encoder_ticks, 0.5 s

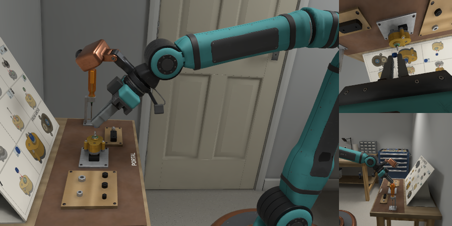R joints 0 -13 119 -3 32 4, 663 -9 97, 67 -3 -74, 4 100 -1, 11. Camera 691 760 433, -24 -90 -36, -97 22 11
2051,1900,3397,2010,2414,2096,11

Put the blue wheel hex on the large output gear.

2039,1905,3397,2000,2409,2113,0
